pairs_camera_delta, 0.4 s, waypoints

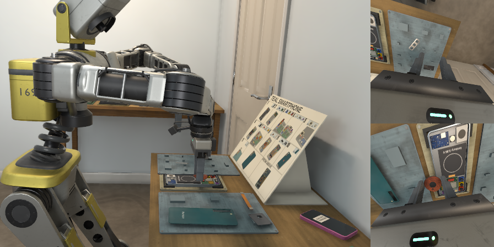R 41 154 1021, -5 97 22, -10 -22 97, 43. L -29 14 1279, -6 97 22, -10 -23 97, 40. Base. Camera 423, 5 -97 -22

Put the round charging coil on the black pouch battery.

R: position x=-28 y=+2 z=+53 rotation rx=+0.1 ry=+0.0 rz=+0.0 grip=-1 | base forward=+0 left=+0 turn_left=+0.0
